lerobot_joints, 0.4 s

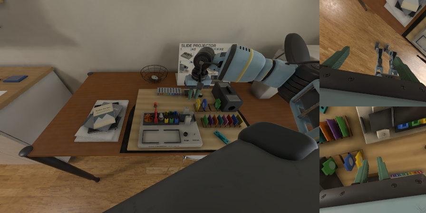R joints 112 63 -88 100 -92 91 61, 499 -373 130, 0 -1 -100, 40 92 -1, 22. L joints 150 58 -86 107 -60 115 -123, 397 303 401, 0 0 -100, 0 -100 0, 110. Torso joints 419. Base. Head -24 47. Camera 180 -33 521, 62 -28 -73, -41 -91 0
{"right_j1.pos": 112.4, "right_j2.pos": 62.9, "right_j3.pos": -87.6, "right_j4.pos": 100.4, "right_j5.pos": -91.5, "right_j6.pos": 90.5, "right_j7.pos": 61.0, "right_grip.pos": 20, "left_j1.pos": 149.9, "left_j2.pos": 57.6, "left_j3.pos": -85.6, "left_j4.pos": 106.9, "left_j5.pos": -60.3, "left_j6.pos": 115.2, "left_j7.pos": -123.0, "left_grip.pos": 100, "t1.pos": 418.8, "forward.pos": 0.0, "left.pos": 0.0, "turn_left.pos": 0.0, "pan.pos": -24.2, "tilt.pos": 47.2}

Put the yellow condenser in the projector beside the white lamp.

{"right_j1.pos": 109.4, "right_j2.pos": 67.1, "right_j3.pos": -90.2, "right_j4.pos": 95.5, "right_j5.pos": -93.2, "right_j6.pos": 85.1, "right_j7.pos": 52.0, "right_grip.pos": 20, "left_j1.pos": 149.7, "left_j2.pos": 57.6, "left_j3.pos": -85.8, "left_j4.pos": 107.0, "left_j5.pos": -60.5, "left_j6.pos": 115.1, "left_j7.pos": -123.1, "left_grip.pos": 100, "t1.pos": 420.0, "forward.pos": 0.1, "left.pos": 0.1, "turn_left.pos": 0.0, "pan.pos": -24.2, "tilt.pos": 47.2}
